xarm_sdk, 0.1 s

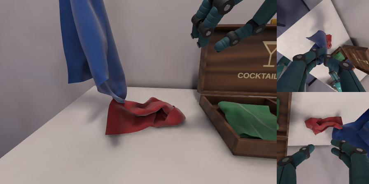R 452 -92 215, 40 50 -77, -50 82 28, 39, tips 0 -29 146, 12 27 147, -12 27 147. L 454 143 393, 26 -16 -95, 71 -64 30, 0, tips 0 -1 144, 12 -1 145, -12 -6 149. Base. Head 6 22. Camera 200 10 214, 92 9 -37, 10 -99 0
right.set_servo_cartesian([451.9, -91.6, 214.8, 160.2, 35.2, -160.2])
right.set_gripper_position(260)
right.move_thumb(0.0, -28.7, 145.7)
right.move_index(11.5, 26.6, 146.6)
right.move_middle(-11.5, 27.2, 146.7)
left.set_servo_cartesian([454.5, 143.3, 392.5, 162.3, -3.0, 48.8])
left.set_gripper_position(0)
left.move_thumb(0.0, -1.4, 143.6)
left.move_index(11.5, -0.7, 144.8)
left.move_middle(-11.5, -6.2, 148.6)
base.move(0.0, 0.0, 0.0)
head.move(5.8, 21.8)

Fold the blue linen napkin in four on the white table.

right.set_servo_cartesian([451.8, -92.0, 215.0, 160.2, 35.2, -160.2])
right.set_gripper_position(261)
right.move_thumb(0.0, -28.7, 145.8)
right.move_index(11.5, 26.5, 146.6)
right.move_middle(-11.5, 27.6, 146.8)
left.set_servo_cartesian([453.0, 142.8, 393.5, 162.4, -4.7, 45.3])
left.move_thumb(0.0, -21.7, 130.3)
left.move_index(11.5, 14.0, 136.9)
left.move_middle(-11.5, 17.3, 136.1)
base.move(-0.1, 0.0, 0.0)
